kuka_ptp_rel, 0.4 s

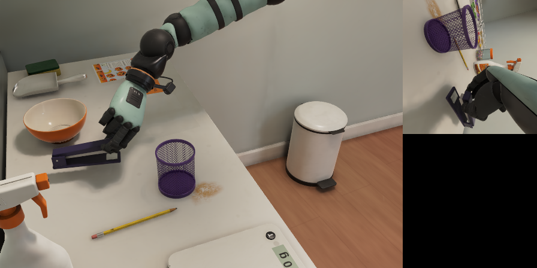R joints 89 3 76 -36 -28 -64, 145 -494 901, -9 -67 -74, 99 -13 0, 17, tips 15 30 124, 22 62 126, 5 62 125, -12 42 56, -28 39 51. Torso joints 567. Base. Camera 847 -526 1430, -76 26 -60, 33 94 0

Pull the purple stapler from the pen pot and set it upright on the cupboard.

PTP_REL {A1 0.06, A2 0.61, A3 -1.94, A4 0.11, A5 0.68, A6 -0.55}
GRIP(2.7)
